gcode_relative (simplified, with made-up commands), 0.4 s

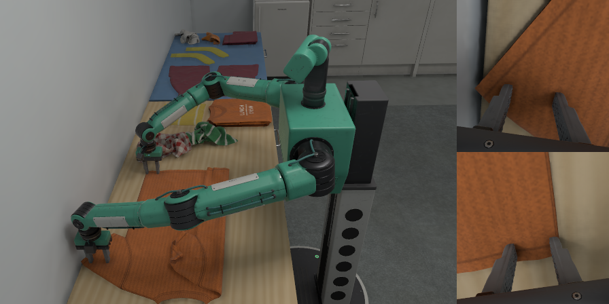R 703 -259 794, 0 1 -100, 100 -1 0, 40. L 801 253 794, 0 -1 -100, -100 -1 0, 49. Base. Camera 290 1199 1896, 4 -82 -57, -100 -2 -3

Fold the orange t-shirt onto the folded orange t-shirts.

T1 G91 G1 X-2.3 Y-0.6 Z0.9 A-0.1 B-0.3 C0.1 S35.0
T2 G91 G1 X-2.2 Y-0.3 Z0.0 A-0.1 B0.0 C-0.5 S43.4
